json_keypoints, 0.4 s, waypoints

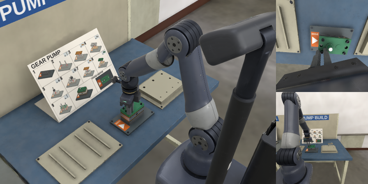R 439 13 97, -1 0 -100, 38 -93 0, 13. Base. Camera -222 700 1081, 49 -55 -67, -74 -68 2
{"arm": {"points": [440.4, 13.1, 216.7, 432.9, 28.1, 96.8, 445.4, -2.1, 96.7]}, "base": [0.0, 0.0, 0.000]}

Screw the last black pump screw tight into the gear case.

{"arm": {"points": [440.0, 14.0, 216.1, 418.4, 18.6, 96.2, 460.1, 7.1, 96.1]}, "base": [0.0, -0.1, 0.000]}
